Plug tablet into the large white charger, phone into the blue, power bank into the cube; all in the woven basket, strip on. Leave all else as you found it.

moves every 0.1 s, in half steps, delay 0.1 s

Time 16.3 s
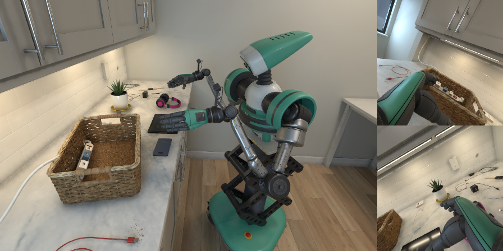C528 R479603576449542425416497555096t515488623i521606624m504606625r487607622l472604602e569655587 L483591438418535545554524581096t515512623i521394624m504394625r487393622l472396602e581647405

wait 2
Li501500500r500511501l500502501
Li502500500m501500500r500542494l502524507
Lm502500500r502564467l506554496
Lr503552448l507562468
Li501500500r502525456l504539454
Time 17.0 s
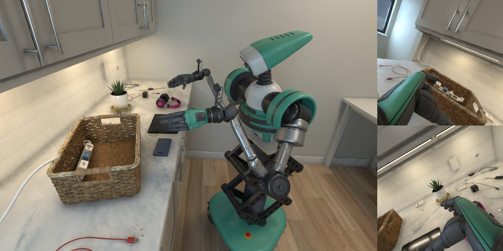C528 R479603576449542425416497554096t515488623i521606624m504606625r487607622l472604602e569655587 L482591438418535545554524581096t515512623i523395624m505394625r488449604l476436606e581647405

Ll502512462
Lr500500495
Li500502501r500499495l501499494
L496506506494504496500t500495501i500508501m500505500
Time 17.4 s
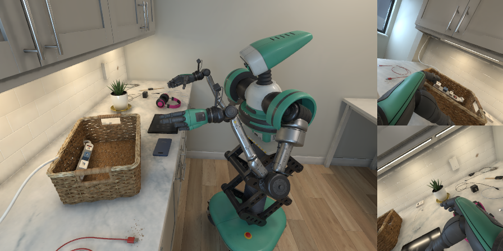C528 R479603576449542425416497554096t515488623i521606624m504606625r487607622l472604602e569655587 L483591438418535545554524581096t515512623i524395624m506394625r490461570l479461561e581647405

L490518516483512488500l500500499
L486526522476518482500t500496501m500505500
L486528522475520483500t500495501i500501500m500505500
L484528523475520483500t500492501i500502500m500503500r500500499
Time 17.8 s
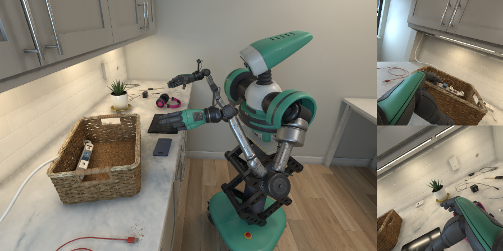C528 R479603576449542425416497554096t515488623i521606624m504606625r487607622l472604602e569655587 L481596441426548547563528572091t515507624i524403625m506399625r490460567l479461560e579643401

L484528523475518483500t501476502i500511501m500510500r500500497l500500498
L485528525476518481500t500496500i500502500m500503500r500500499l501500500
L486528526476520481500t500505499i500497500m501500500
L485528525475520483500r500500501l500500501
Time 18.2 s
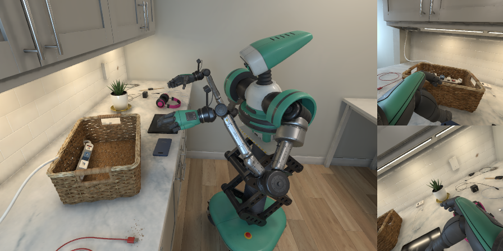C528 R479603576449542425416497555096t515488623i521606624m504606625r487607622l472604602e569655587 L478603446440565546576531557071t515494626i524408626m506406625r490460565l479461559e574637399

L485530525475518483500m500498500r500500501
L485530525475518483500
L484528527475520483500
L484528527476520481500
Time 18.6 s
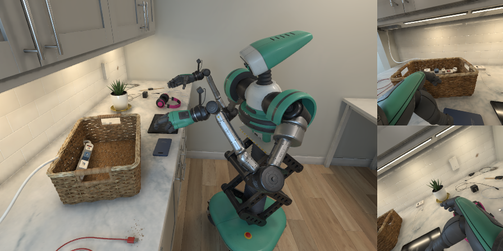C528 R479603576449542425416497555096t515488623i521606624m504606625r487607622l472604602e569655587 L475609451453578541586530542084t515503625i524403626m506403625r490460566l478461559e570634399

L484530527476518481500
L483530525475518483500
L485530525475518483500
L486530526475518483500
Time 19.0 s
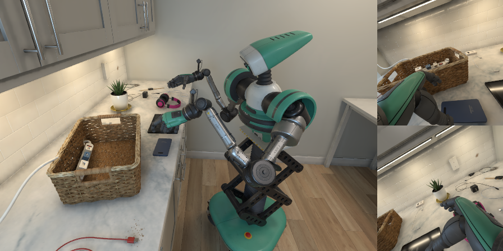C528 R479603576449542425416497555096t515488623i521606624m504606625r487607622l472604602e569655587 L472616456470590531594523524085t515503625i524403626m506403625r490460566l478461559e562628401

L484530527475518483500
L484530527476520482500
L484530527476520482500
L484530527475518483500
